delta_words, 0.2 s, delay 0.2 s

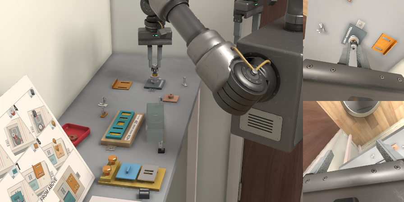R 302 511 1555, 0 100 0, -61 0 -79, 110. L 7 622 1603, 0 100 0, -100 0 -4, 18. Base. Camera 1562, 0 43 90, 100 1 0

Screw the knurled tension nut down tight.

R left 1 L right 0 cw 52 close 18 B500500500
